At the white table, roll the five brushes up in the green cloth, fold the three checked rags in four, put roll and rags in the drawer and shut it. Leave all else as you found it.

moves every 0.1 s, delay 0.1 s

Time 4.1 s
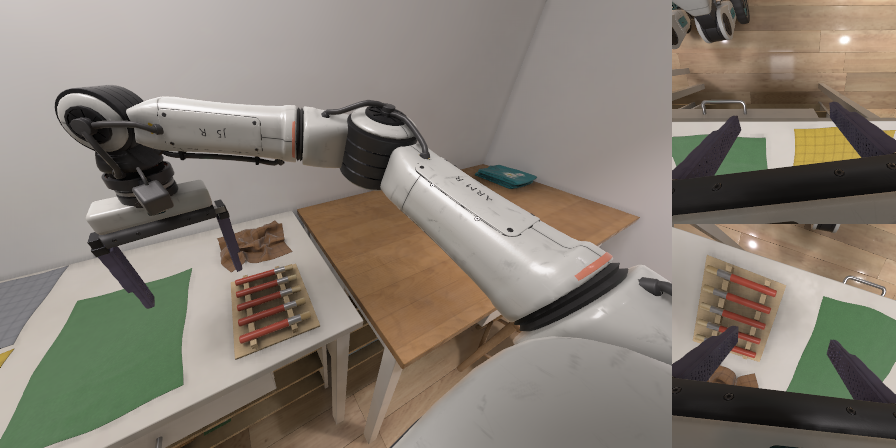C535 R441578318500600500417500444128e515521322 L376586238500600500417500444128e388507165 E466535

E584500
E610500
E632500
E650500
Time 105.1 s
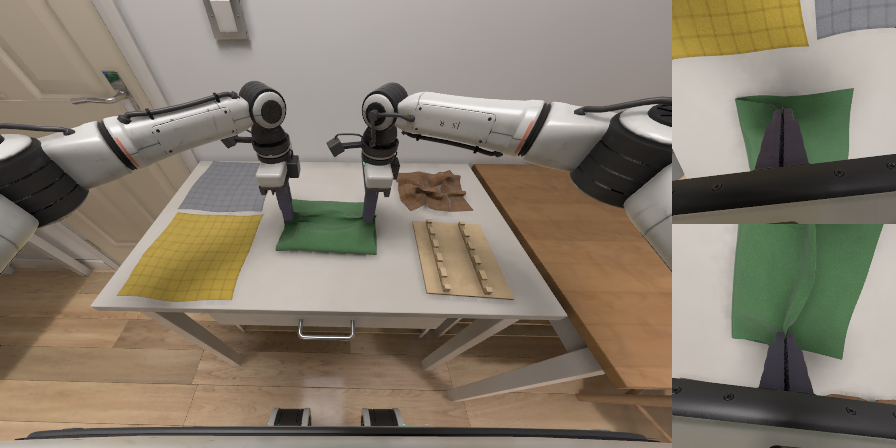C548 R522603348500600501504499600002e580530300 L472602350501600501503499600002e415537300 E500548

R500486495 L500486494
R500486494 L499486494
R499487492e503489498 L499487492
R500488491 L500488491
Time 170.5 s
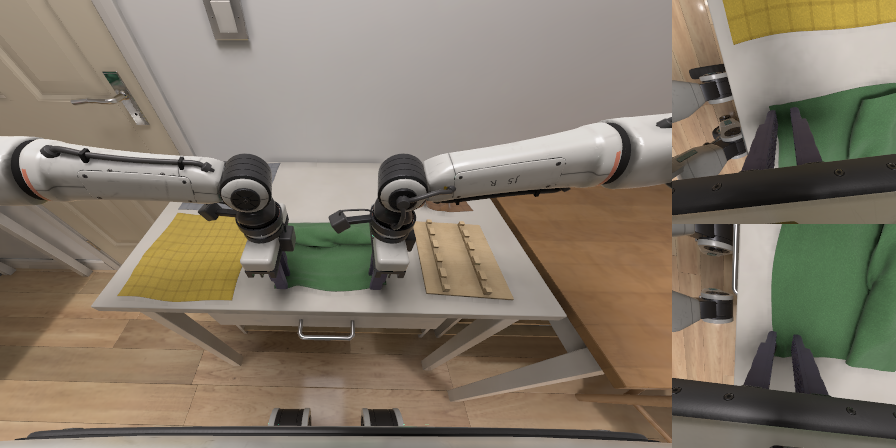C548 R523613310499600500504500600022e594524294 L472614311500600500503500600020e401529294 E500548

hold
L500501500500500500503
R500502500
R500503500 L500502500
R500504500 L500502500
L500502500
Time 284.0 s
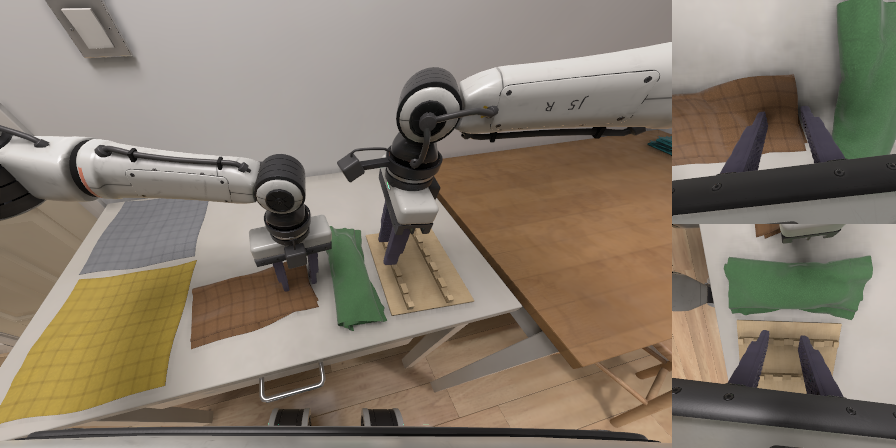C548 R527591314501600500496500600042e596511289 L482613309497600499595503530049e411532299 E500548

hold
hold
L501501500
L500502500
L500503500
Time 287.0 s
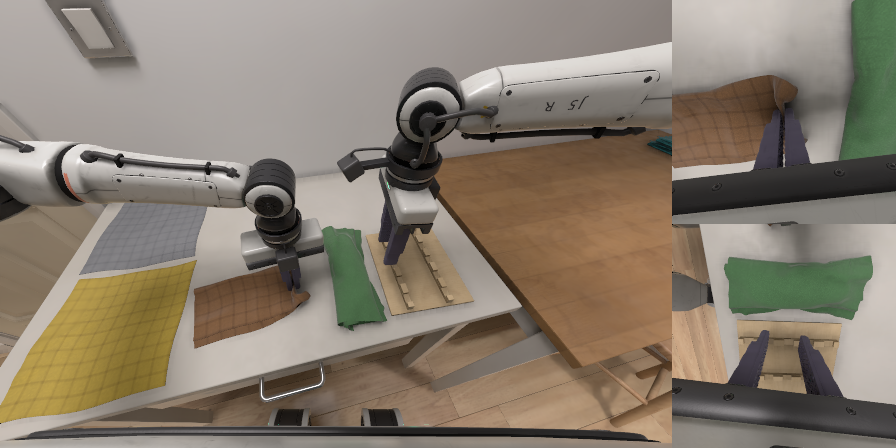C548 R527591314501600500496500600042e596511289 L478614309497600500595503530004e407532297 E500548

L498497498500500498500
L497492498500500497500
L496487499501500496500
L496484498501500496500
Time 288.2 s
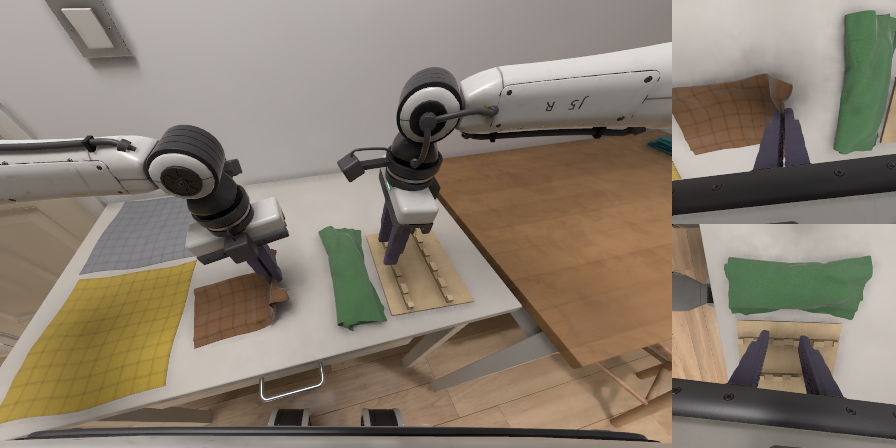C548 R527591314501600500496500600042e596511289 L471599305515599504594485530004e388529284 E500548

L484491494502499492500
L483491494502500492500
L485492495501500493500
L489494496500500494500
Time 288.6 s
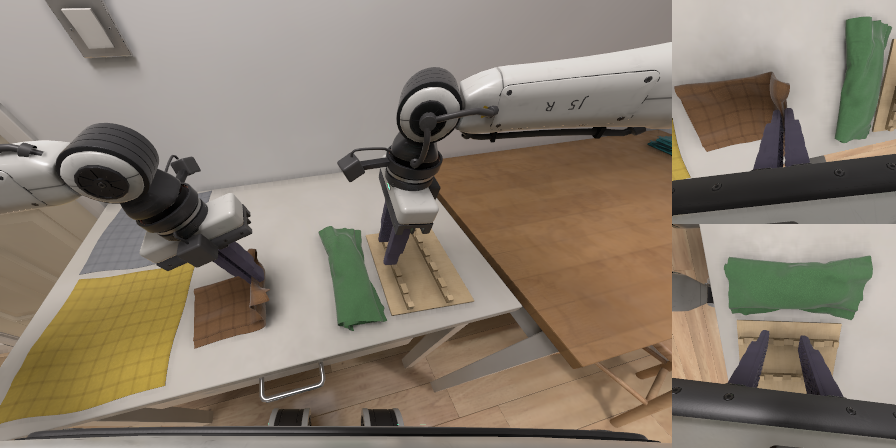C548 R527591314501600500496500600042e596511289 L462595303529596506591471530004e373532267 E500548

L494496498500500496500
L497498499
hold
hold
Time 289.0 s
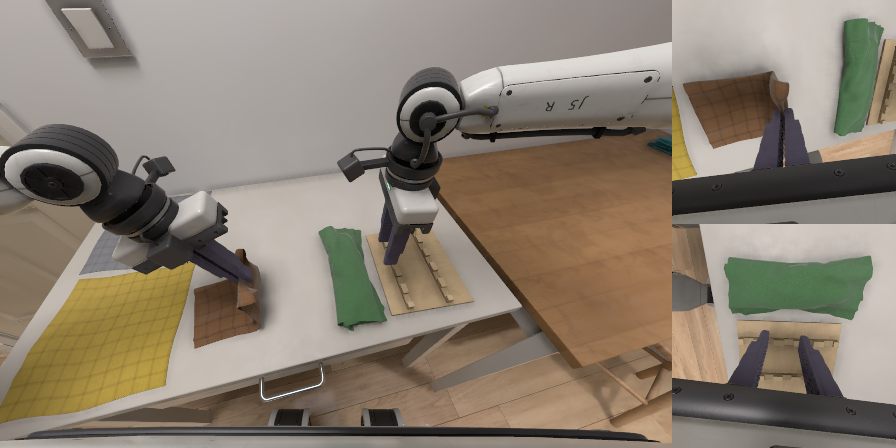C548 R527591314501600500496500600042e596511289 L460593302533594506589466530004e371532262 E500548

L499500500
L498501499501500499500
L494502498501500498500
L491504497501499497500
L488505496501499497500
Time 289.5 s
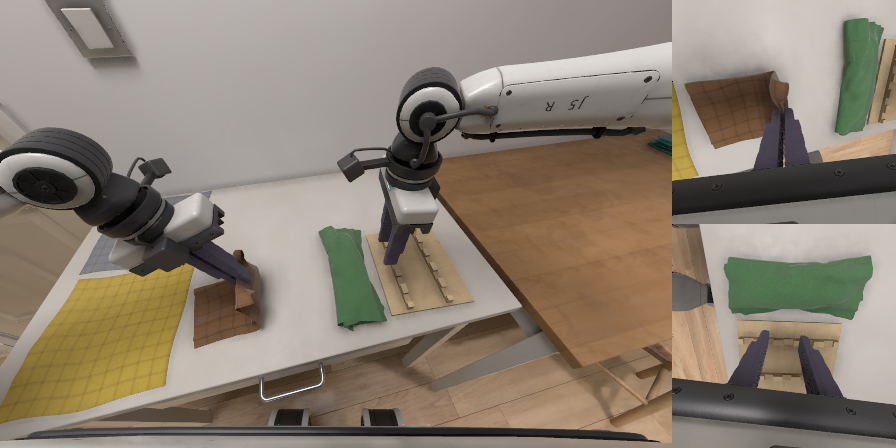C548 R527591314501600500496500600042e596511289 L459594301534594507589465529004e370533260 E500548

L485506495501500497500
L484506494501500496500
L484507494501500496500
L485507495501500496500
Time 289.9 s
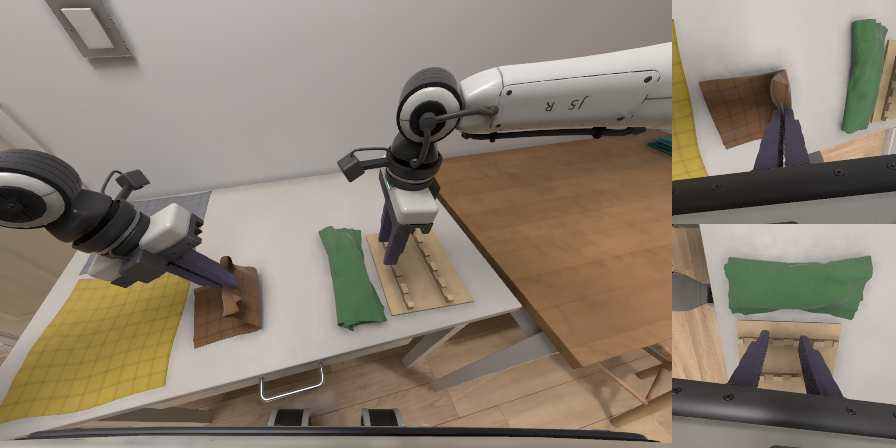C548 R527591314501600500496500600042e596511289 L452596299539592509587460530004e366535249 E500548

L486508495500500496500
L487509496500500497500
L489511496
L490513496501500499500
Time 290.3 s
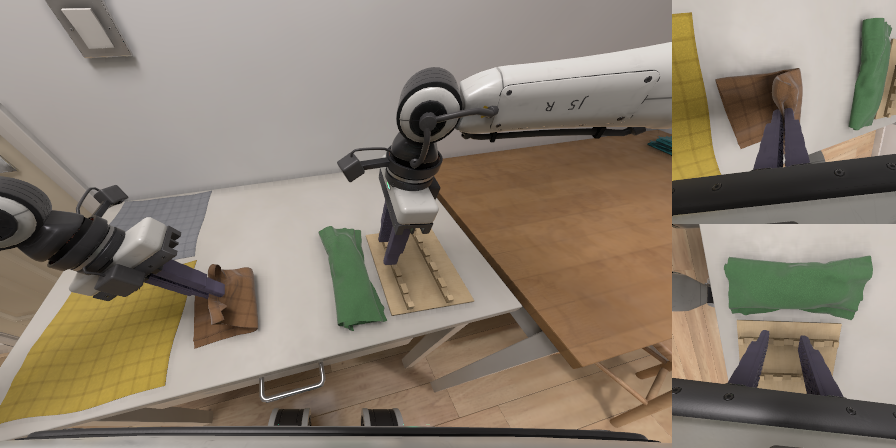C548 R527591314501600500496500600042e596511289 L446600297545589510584455529004e363536238 E500548

L490513497
L491514496
L492514497
L493512497500500499500
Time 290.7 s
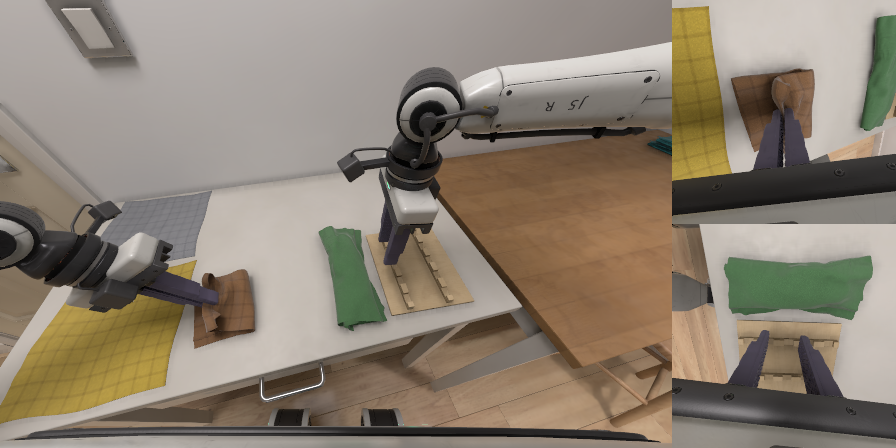C548 R527591314501600500496500600042e596511289 L441606295545589510584454529004e363536232 E500548

L494509498
L496505498
L498502500
hold
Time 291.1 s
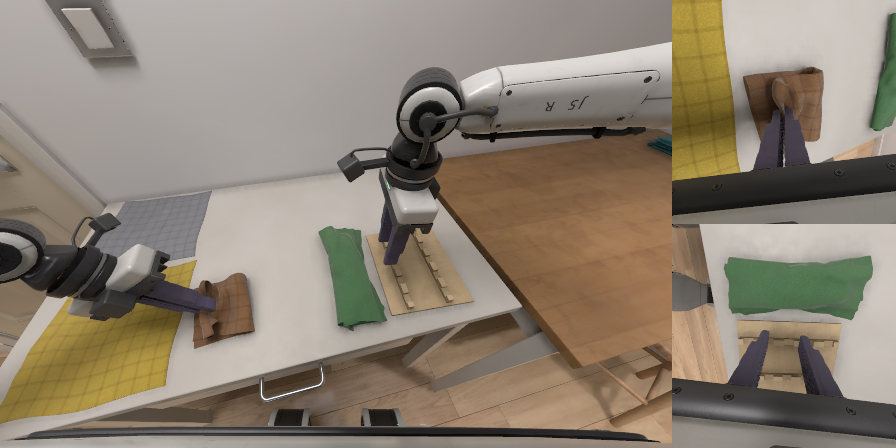C548 R527591314501600500496500600042e596511289 L439610295546588510583453529004e363536230 E500548

hold
hold
L500500500500500500520
hold
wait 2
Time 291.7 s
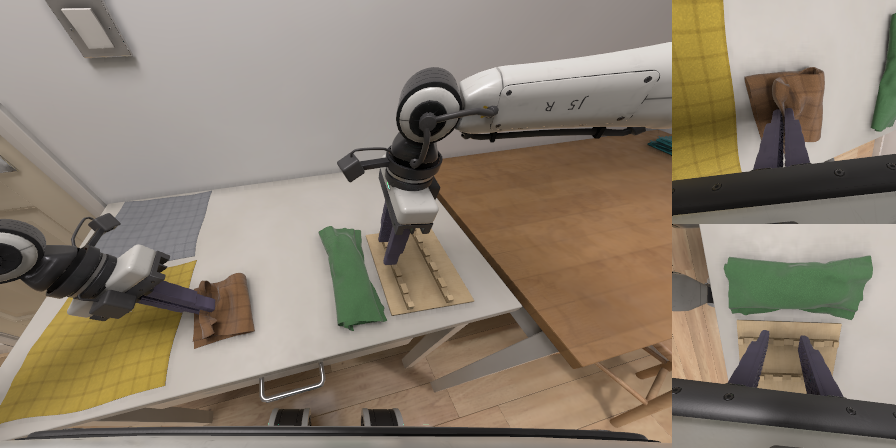C548 R527591314501600500496500600042e596511289 L439610295546588510583453529024e363536230 E500548

hold
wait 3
L500500500500500501516
L500501500499500503500
L499501499498500508500
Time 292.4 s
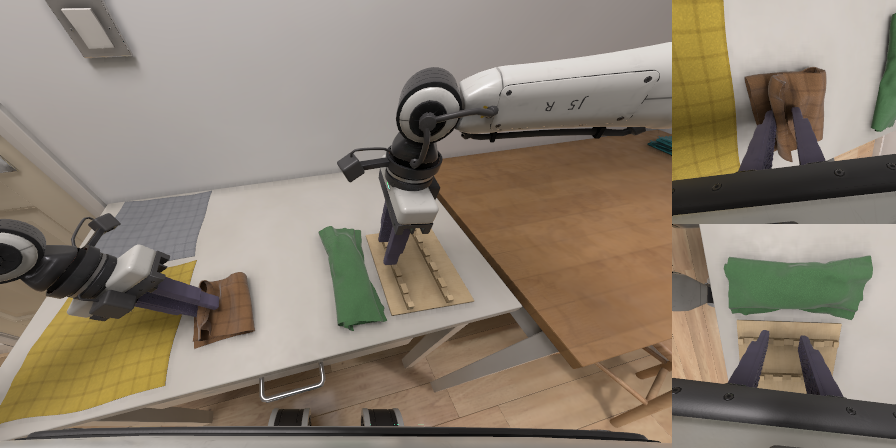C548 R527591314501600500496500600042e596511289 L439610295545589510584454529024e363536231 E500548

L498502499497500512500
L498503499496500514500
L497503499496500516500
Re500500500 L496503499496500516500e507498536
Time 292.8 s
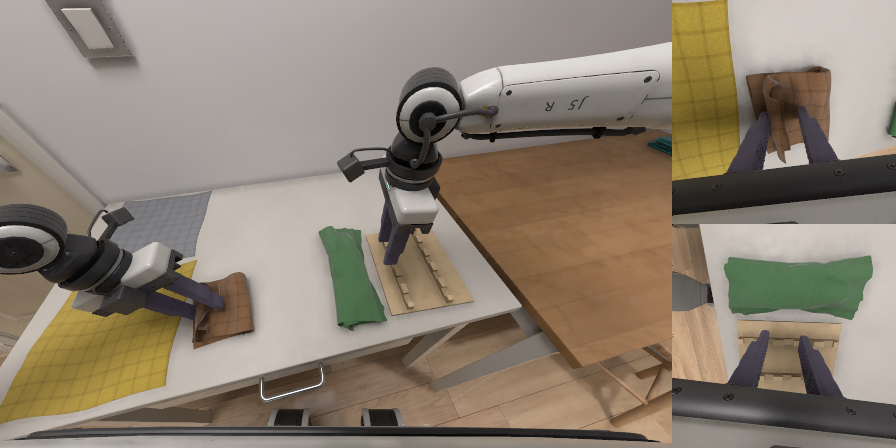C548 R527591314501600500496500600042e596511289 L438611294531595506590469530040e363537239 E500548

L496502499497500515500
L493501498498500513500
L492502497497500511500
L490502497498500508500
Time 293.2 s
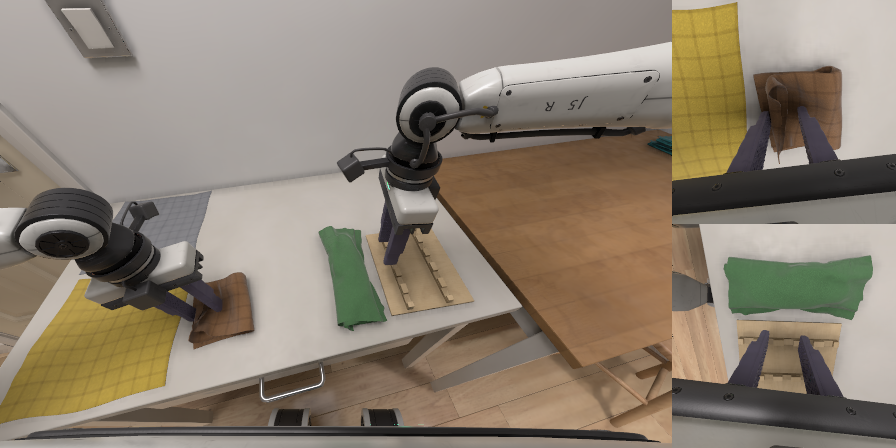C548 R527591314501600500496500600042e596511289 L436612294509600502594491531040e367536253 E500548

L488501496499501505500
L487500495
L487500496500500501500
L486500496
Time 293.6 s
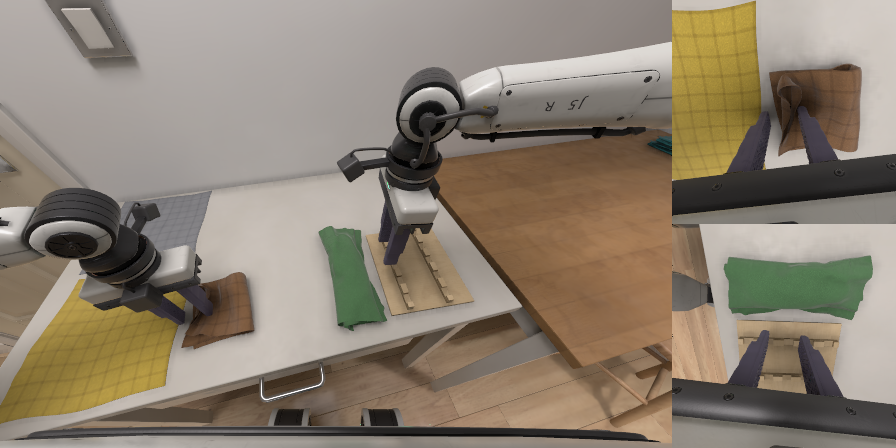C548 R527591314501600500496500600042e596511289 L431612292500600500595500531040e367536253 E500548

L486500496
L487499496
L489497496
L491492497
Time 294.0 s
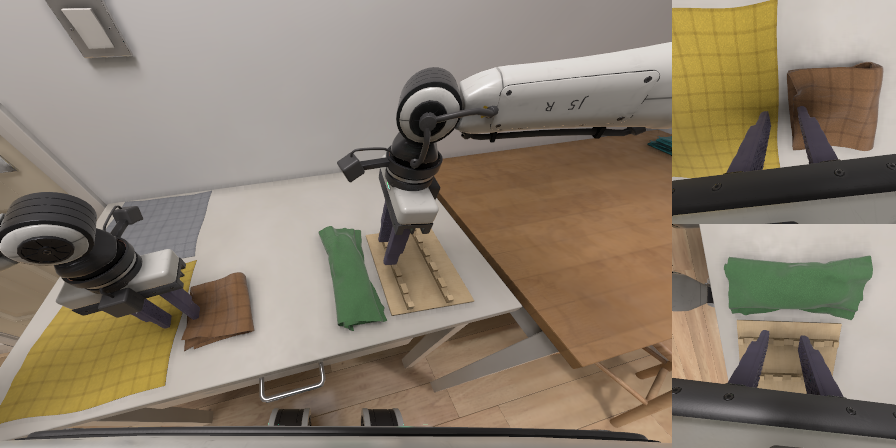C548 R527591314501600500496500600042e596511289 L425612291500600500595500531040e365536246 E500548

L493487498
L495486499
L497487499
L498491499
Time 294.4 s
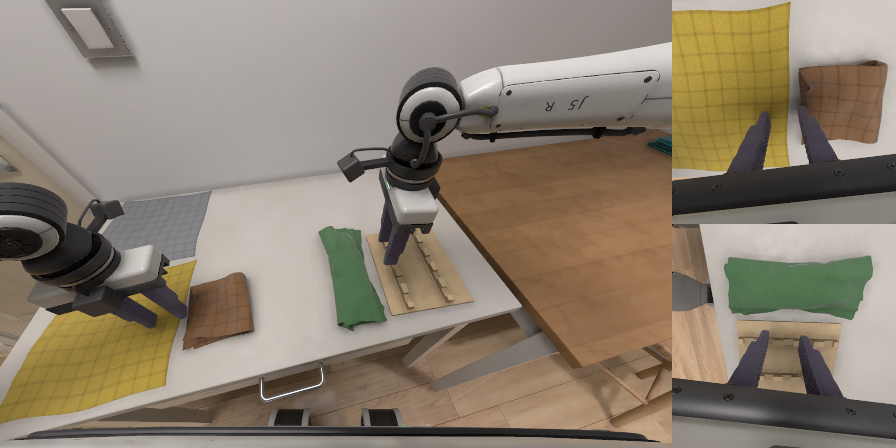C548 R527591314501600500496500600042e596511289 L422607290500600501595500531040e364535242 E500548

L499495499
hold
hold
L500500500
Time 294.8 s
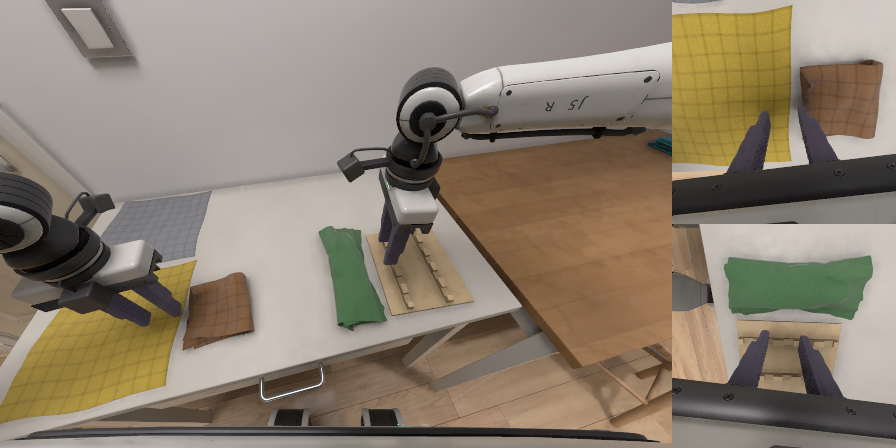C548 R527591314501600500496500600042e596511289 L421604289500600500595500531040e364535241 E500548

hold
R500500500500500500497
L500499500
R499500499 L501497501499498500500
R498500498500501501500 L504492502499496500500
R497501496 L506487502500494500500
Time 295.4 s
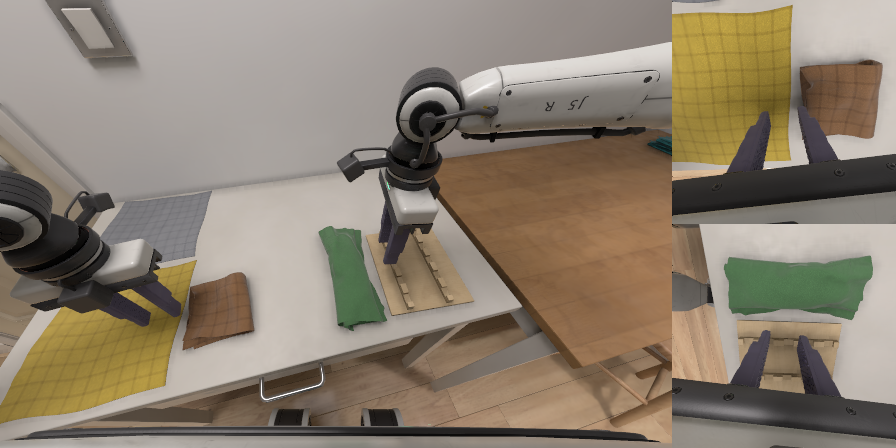C548 R527591314501600500496500600039e596511289 L422604289500600500595500532040e364535242 E500548

R497501494 L509483503500491500500
R496501493499501500500 L512483504500488500500
R495501493499502500500 L516487505500486500500
R495502492 L518492506500485500500
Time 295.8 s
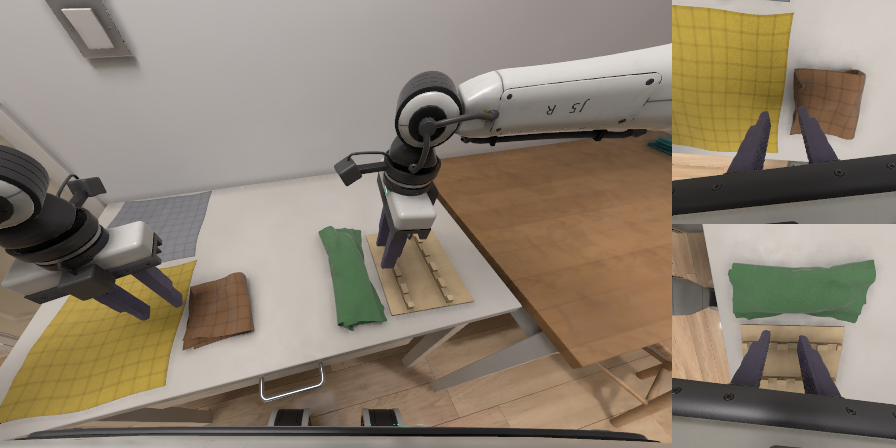C548 R525591312500600500498500600039e596511290 L426596291500600500588500547040e366533249 E500548

R495502491500501500500 L520496507500484500500
R494502491500502501500 L521499507500483499500e509494523
R494502492 L522500507500482499500
R495502492500501500500 L522499507500482500500
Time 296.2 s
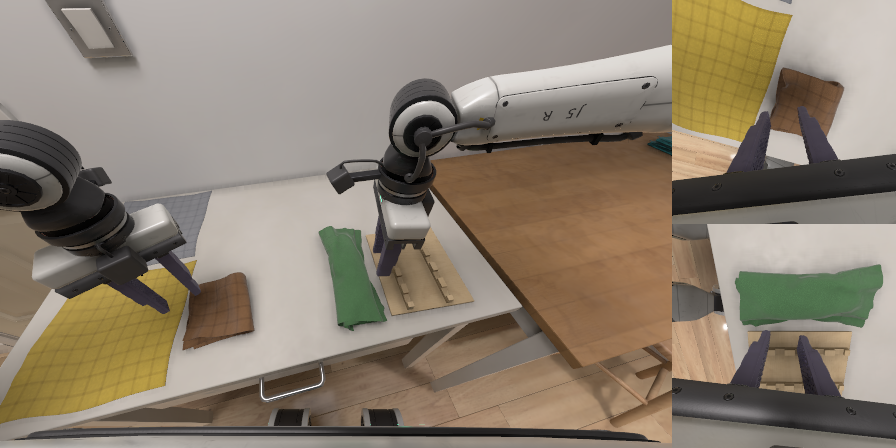C548 R523592308500600500500500600039e595510290 L434595293500600500576500565040e369531257 E500548

R495502491500502500500 L522500507500483500500
R495502492500502500500 L521500507500483500500
R495501492 L521500507500483499500
R494502492500501500500 L522500507500483499500
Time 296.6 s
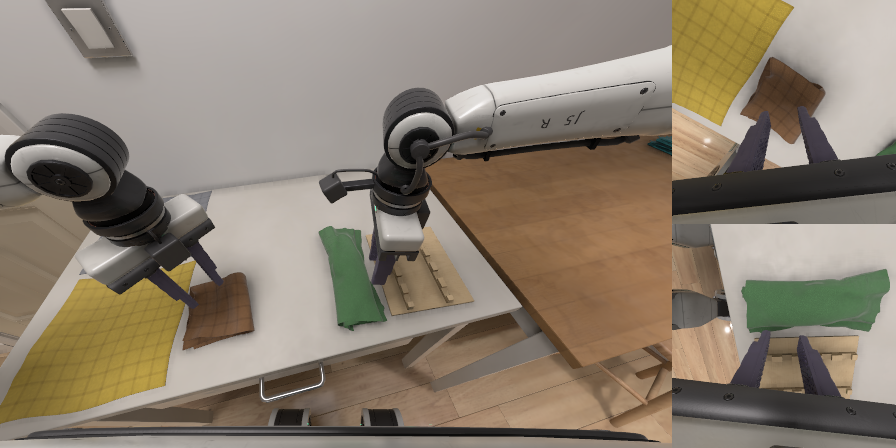C548 R520593304500600500503500600039e593510291 L445595297500600500553500585040e376530270 E500548

R494502492500502500500 L522500507500482500500
R495502492 L521499507500482500500e516495520
R495502491500501500500 L521499507500483500500e515494518
R495502491500502500500 L521500507500484500500e515494517
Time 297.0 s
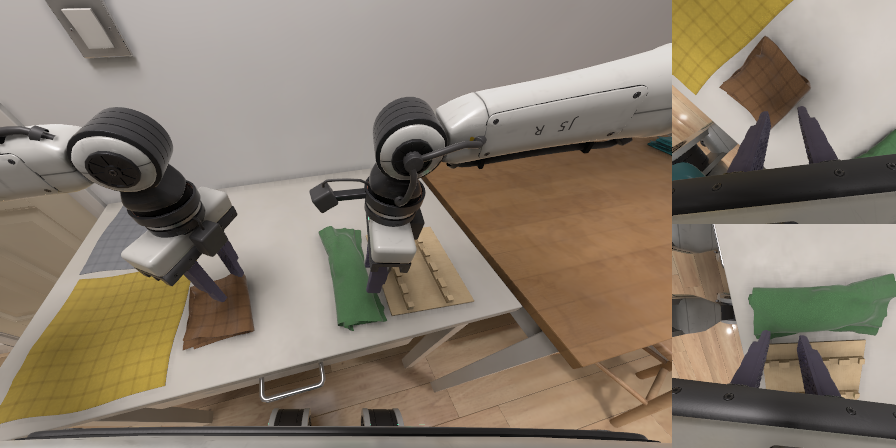C548 R518594301500600500505500600039e591510292 L453595299500600499532500595040e382528277 E500548

R495501493 L518500506500486500500e513496514
R496501495 L514499505500488500500
R498501497 L509500502500492499500
R499501498 L504500501
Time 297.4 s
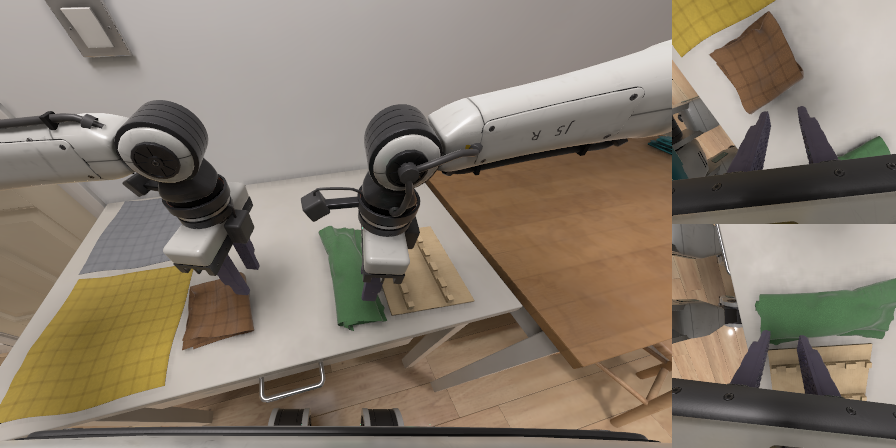C548 R516594298500600500507500600039e589509292 L462594302500600499509501600040e389526285 E500548

L501500501501499500500
R500500500
hold
R500500500500501500500
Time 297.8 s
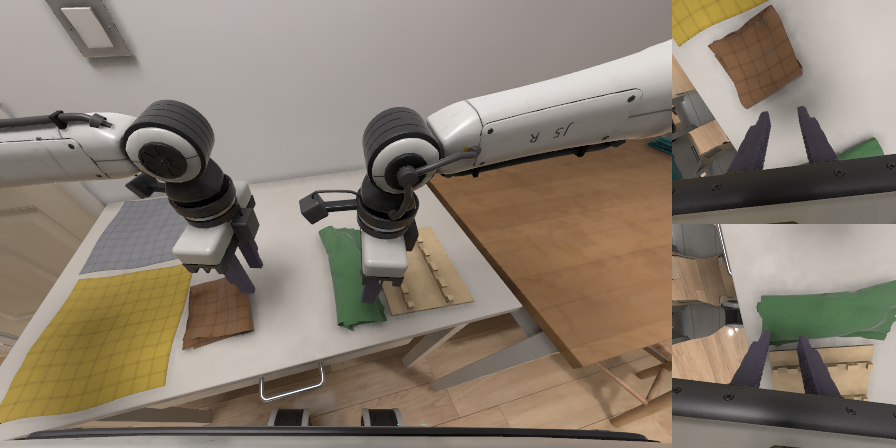C548 R516594297500600500507500600039e589509292 L463594302500600500507500600040e389526285 E500548

hold
hold
B499500499
B493500493
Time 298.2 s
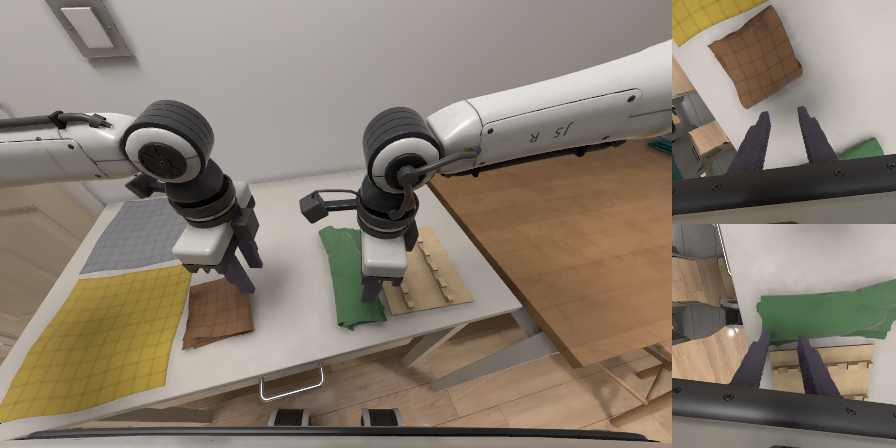C548 R516594297500600500507500600039e589509292 L462594302500600500507500600040e389526285 E500548

B483500482
B470501469
R501499499 L501499498 B458502458
R501499499 B449502448
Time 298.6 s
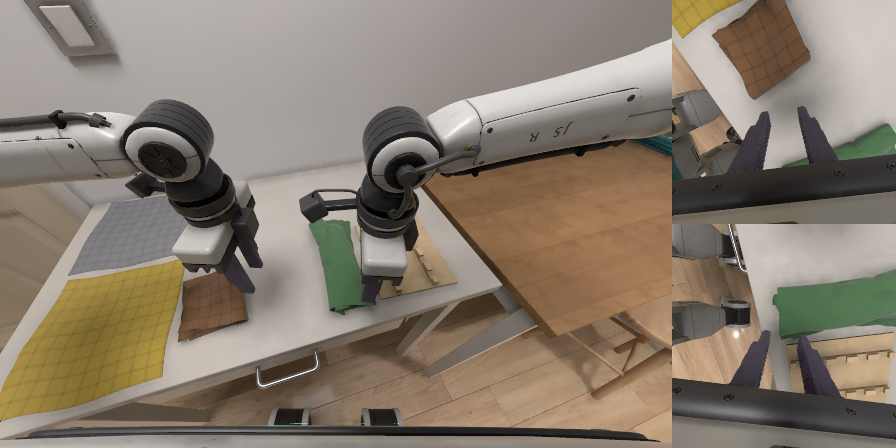C548 R516594297500600500507500600039e587509296 L462594302500600500507500600040e388526285 E500548

L501499499 B443503441
B439503437
B437504435
B438504436
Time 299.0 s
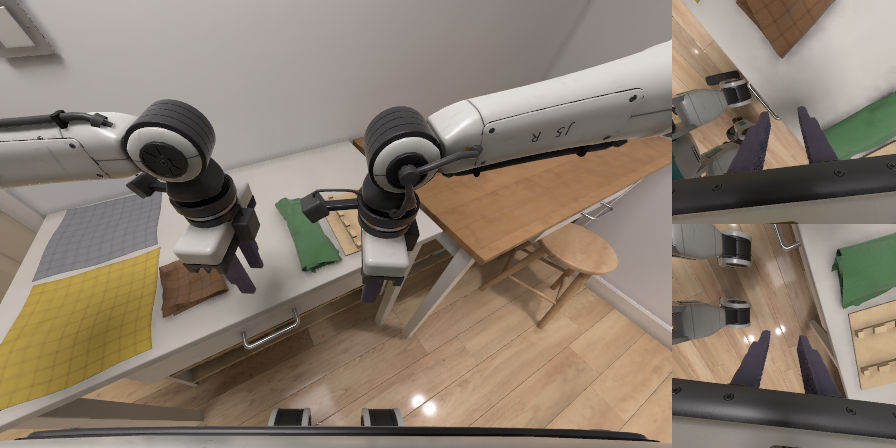C548 R516594297500600500507500600039e587509298 L463594302500600500507500600040e387526286 E500548

R500500500 B443504441
B450503448
B458502456
B468501466
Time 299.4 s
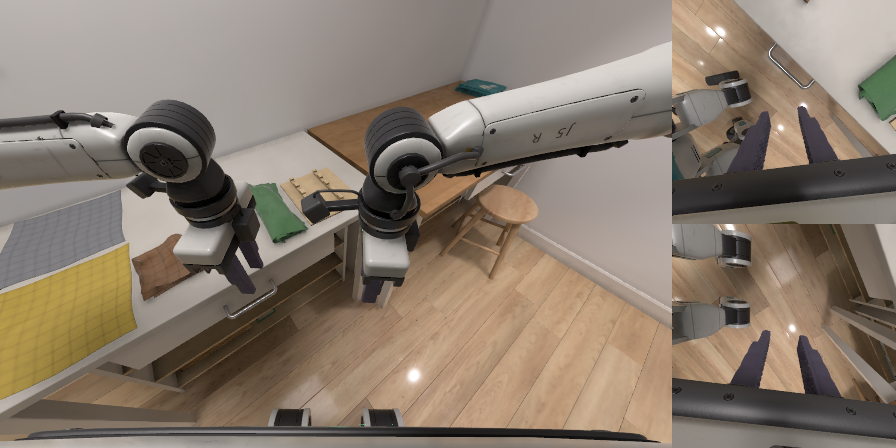C548 R516594298500600500507500600039e588509296 L463594302500600500507500600040e388526286 E500548

B480500479
R499500501 L499501501
B500500503
R499501501 L499501501 B501500509
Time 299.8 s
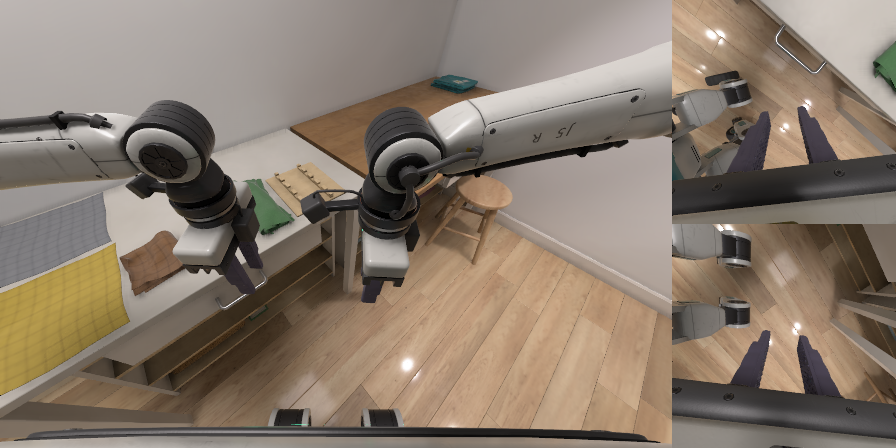C548 R516594298500600500507500600039e589509292 L463594302500600500507499600040e389526285 E500548

B500500515
B500500521
B500500527
L499500500 B499500533
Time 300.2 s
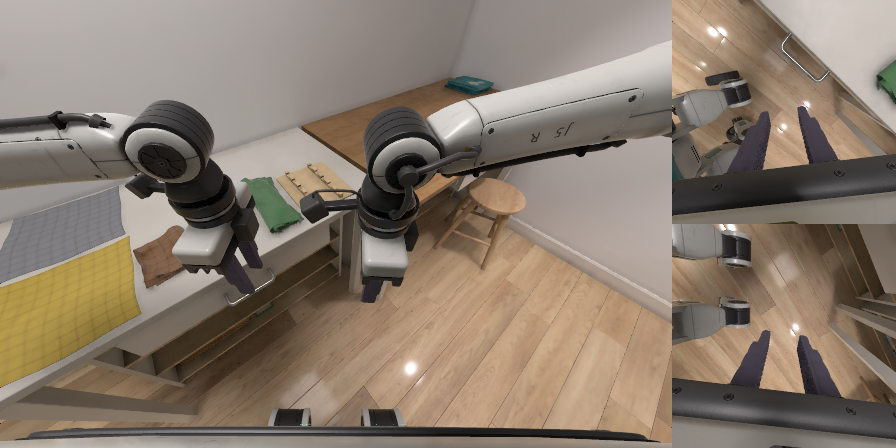C548 R516594297500600500507500600039e589509292 L463594302500600500507500600040e389526285 E500548

R499500500 B499500539
B500500545
B500500550
B500500554
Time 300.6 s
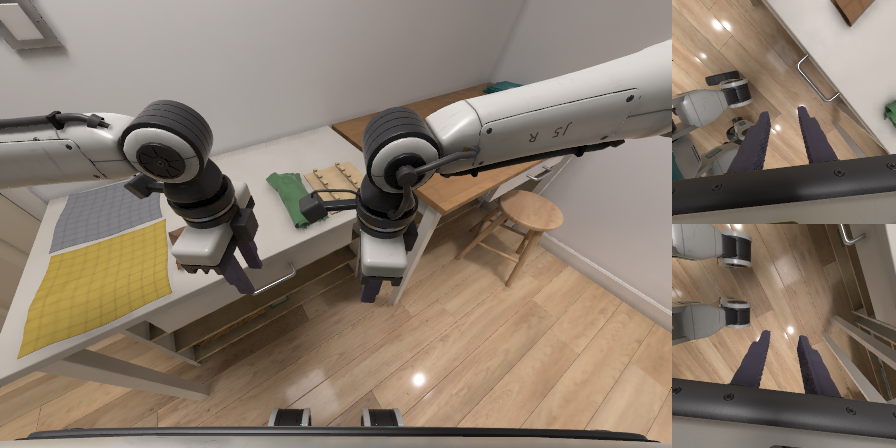C548 R516594297500600500507500600039e590509291 L462594302500600500507500600040e390526287 E500548

B500500559
B500500564
B500500567
R500500500500499500500 B500500571
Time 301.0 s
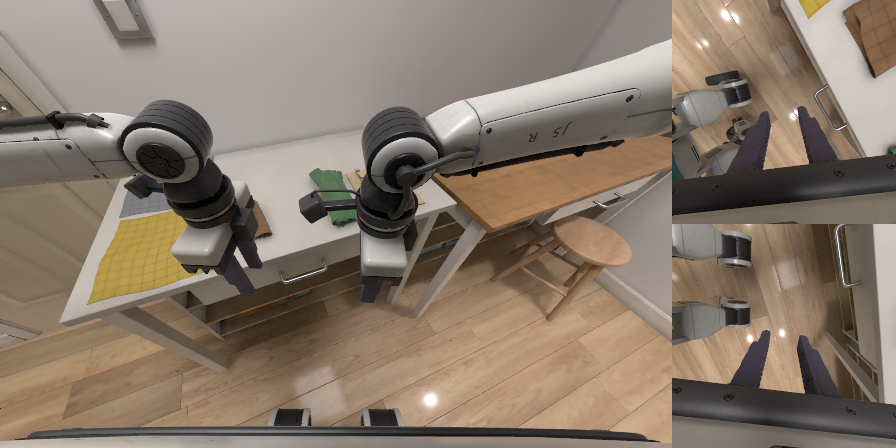C548 R516594297500600500507500600039e589509292 L462594302501600500507500600040e389526284 E500548

B500500574
L499500500 B500500577
B500500579
B500500581
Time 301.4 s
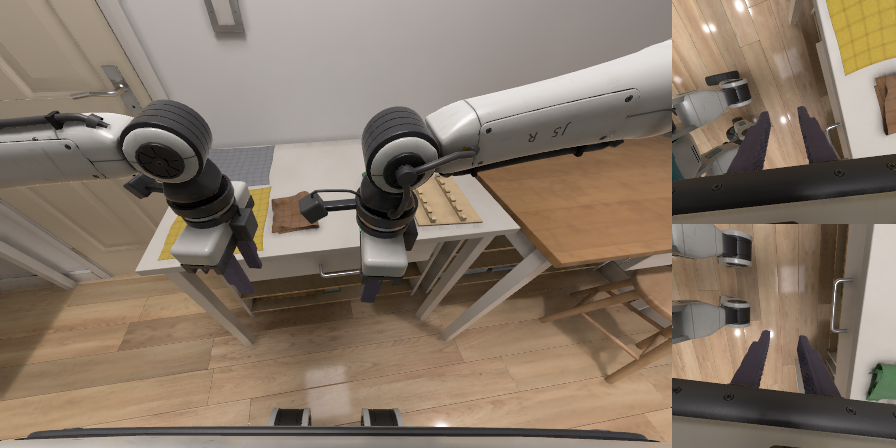C548 R516594298500600500506500600039e591509290 L462594302501600500507500600040e391526288 E500548

B500500582
R499500500 B500500583
B500500584
B500500584
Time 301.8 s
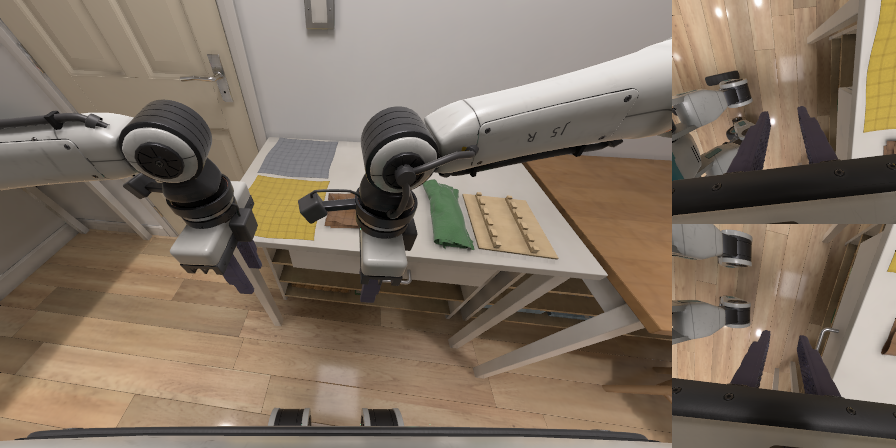C548 R515594298500600500507500600039e591509290 L462594302501600500507500600040e391526288 E500548

B500500583
B500500582
B500500581
B500500579
